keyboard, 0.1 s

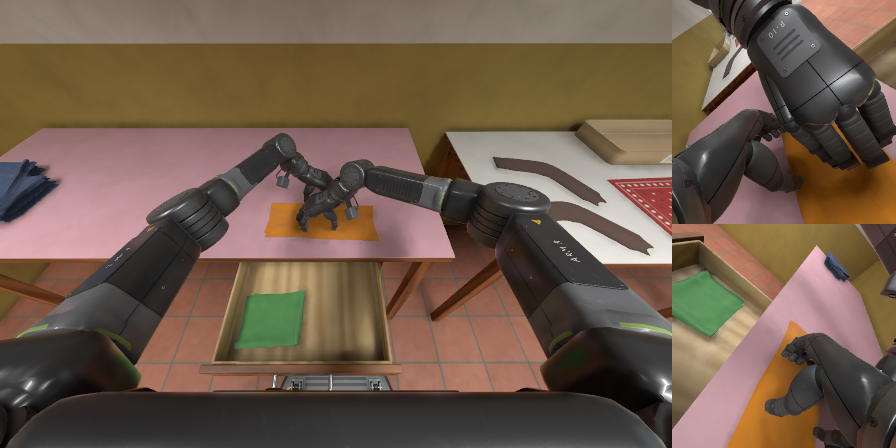R -51 555 408, 0 100 0, -100 0 -1, 73, tips 15 3 125, 21 91 126, 4 91 125, -12 91 122, -28 92 108. L -49 556 511, 0 100 0, -100 0 0, 72, tips 15 -3 125, 21 -90 125, 4 -90 126, -12 -91 122, -28 -93 108. Base. Head 0 52. Camera 1413, 0 80 60, 100 0 0

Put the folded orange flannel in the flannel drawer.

R> f2 L> f2 x1
